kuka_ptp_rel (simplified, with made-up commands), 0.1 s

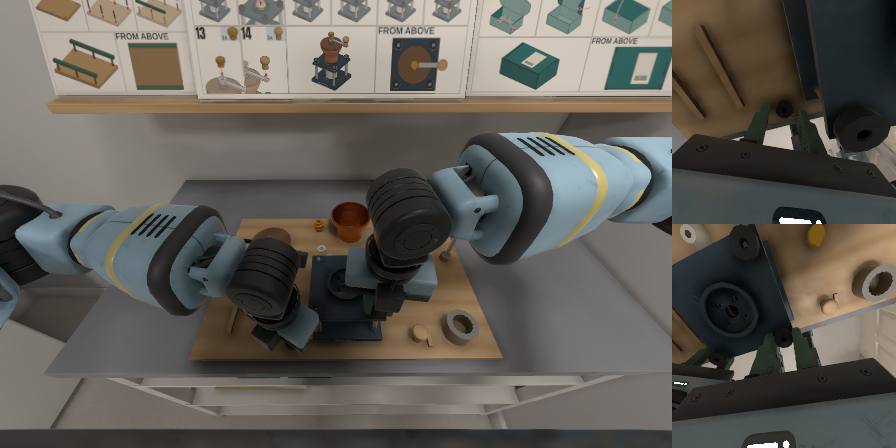R joints 122 27 -96 124 95 -84 -77, 355 -70 975, 0 0 -100, -12 -99 0, 24. L joints 109 29 -100 128 80 -83 -110, 333 84 893, 0 0 -100, -50 -87 0, 37. Torso joints 437. Base. Head 0 46. Camera 178 0 1350, 70 0 -72, 0 -100 0

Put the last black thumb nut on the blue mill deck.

R: GRIP(0.3)
L: PTP_REL {A1 -0.48, A2 -0.12, A3 -0.40, A4 -0.27, A5 -0.65, A6 0.23, A7 0.01}
L: GRIP(0.2)
